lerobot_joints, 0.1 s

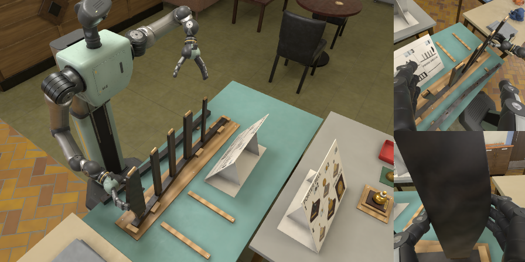R joints -27 -1 23 125 -29 -17 104, 506 -307 222, 97 9 -22, 9 -100 -1, 85, tips 0 -52 145, 23 50 147, 0 51 147, -23 48 147. L joints 75 91 -37 138 -63 28 -158, 422 233 526, 42 -60 -68, -74 -66 13, 126, tips 0 76 145, 23 -74 147, 0 -74 147, -23 -74 147. Torso joints 760. Base. Camera 1113 -755 1375, -38 59 -71, 82 57 3
{"right_j1.pos": -27.2, "right_j2.pos": -0.9, "right_j3.pos": 23.0, "right_j4.pos": 125.2, "right_j5.pos": -29.0, "right_j6.pos": -16.7, "right_j7.pos": 103.9, "right_grip.pos": 68, "right_thumb_x.pos": 0.0, "right_thumb_y.pos": -52.3, "right_thumb_z.pos": 145.1, "right_index_x.pos": 23.0, "right_index_y.pos": 50.2, "right_index_z.pos": 146.6, "right_middle_x.pos": 0.0, "right_middle_y.pos": 50.6, "right_middle_z.pos": 147.0, "right_ring_x.pos": -23.0, "right_ring_y.pos": 48.4, "right_ring_z.pos": 147.0, "left_j1.pos": 75.0, "left_j2.pos": 90.7, "left_j3.pos": -37.0, "left_j4.pos": 137.9, "left_j5.pos": -63.4, "left_j6.pos": 28.2, "left_j7.pos": -157.7, "left_grip.pos": 100, "left_thumb_x.pos": 0.0, "left_thumb_y.pos": 75.8, "left_thumb_z.pos": 144.9, "left_index_x.pos": 23.0, "left_index_y.pos": -74.1, "left_index_z.pos": 146.5, "left_middle_x.pos": 0.0, "left_middle_y.pos": -74.1, "left_middle_z.pos": 146.5, "left_ring_x.pos": -23.0, "left_ring_y.pos": -74.1, "left_ring_z.pos": 146.5, "t1.pos": 760.1, "forward.pos": 0.0, "left.pos": 0.0, "turn_left.pos": 0.0}

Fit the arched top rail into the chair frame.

{"right_j1.pos": -27.4, "right_j2.pos": -0.9, "right_j3.pos": 23.0, "right_j4.pos": 124.9, "right_j5.pos": -28.9, "right_j6.pos": -16.4, "right_j7.pos": 103.6, "right_grip.pos": 56, "right_thumb_x.pos": 0.0, "right_thumb_y.pos": -17.4, "right_thumb_z.pos": 139.9, "right_index_x.pos": 23.0, "right_index_y.pos": 29.8, "right_index_z.pos": 145.0, "right_middle_x.pos": 0.0, "right_middle_y.pos": 30.1, "right_middle_z.pos": 146.1, "right_ring_x.pos": -23.0, "right_ring_y.pos": 30.0, "right_ring_z.pos": 146.1, "left_j1.pos": 75.0, "left_j2.pos": 90.8, "left_j3.pos": -37.0, "left_j4.pos": 137.9, "left_j5.pos": -63.3, "left_j6.pos": 28.2, "left_j7.pos": -157.7, "left_grip.pos": 100, "left_thumb_x.pos": 0.0, "left_thumb_y.pos": 75.8, "left_thumb_z.pos": 144.9, "left_index_x.pos": 23.0, "left_index_y.pos": -74.1, "left_index_z.pos": 146.5, "left_middle_x.pos": 0.0, "left_middle_y.pos": -74.1, "left_middle_z.pos": 146.5, "left_ring_x.pos": -23.0, "left_ring_y.pos": -74.1, "left_ring_z.pos": 146.5, "t1.pos": 760.2, "forward.pos": 0.1, "left.pos": 0.0, "turn_left.pos": 0.0}
